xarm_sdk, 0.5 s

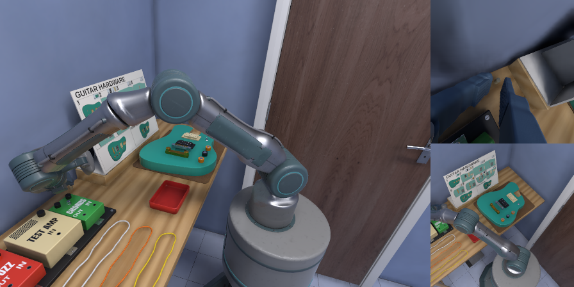R 692 214 49, 43 -59 -68, -63 -74 25, 19. Base. Camera 58 655 575, 26 -84 -47, -94 -34 9
arm.set_servo_cartesian([692.0, 213.8, 48.8, 160.2, -43.4, -26.3])
arm.set_gripper_position(175)
base.move(0.0, 0.0, 0.0)

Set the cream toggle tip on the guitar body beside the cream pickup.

arm.set_servo_cartesian([693.4, 209.5, 47.0, 160.3, -43.5, -26.2])
base.move(0.1, 0.0, 0.0)
